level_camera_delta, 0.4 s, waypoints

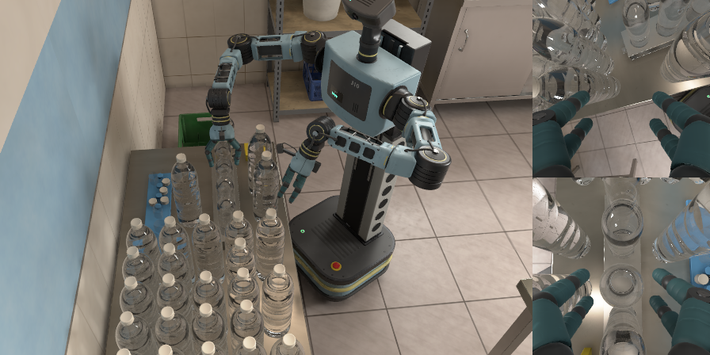R -131 1177 1203, 5 90 -42, -99 0 -11, 71, tips 19 -43 131, 19 43 131, -19 43 131, -19 -43 131. L 83 1078 985, -38 91 -18, 19 27 94, 71, tips 19 43 131, 19 -44 131, -19 -44 131, -19 44 131. Base. Camera 1371, 1 72 69, 100 -1 0

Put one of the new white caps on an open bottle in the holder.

R474398527510517514499t500500500i500500500m500500500r500500500 L500500500500500500499t500500500i500500500m500500500r500500500 B500500500
